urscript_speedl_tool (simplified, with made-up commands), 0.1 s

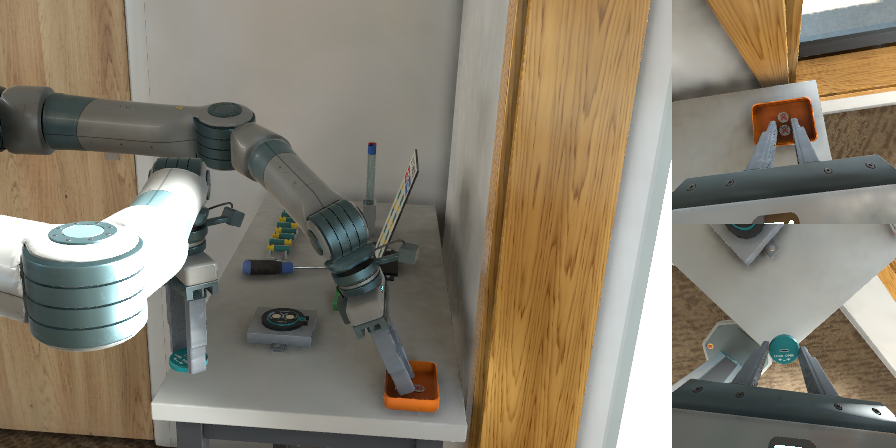R -201 554 941, 0 100 0, 55 0 -83, 55. L 120 601 963, 42 91 -3, -8 0 -100, 27. Base. Camera 623, 1 35 94, 100 -3 0

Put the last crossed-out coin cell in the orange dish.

right: speedl(in_tool([0.000, 0.000, 0.000, 0.00, 0.00, 0.00]), a=5)
right: rq_move(165)
left: speedl(in_tool([0.027, 0.001, -0.050, 0.00, 0.00, 0.00]), a=5)
left: rq_move(188)
set_base([0.000, 0.000, 0.00])
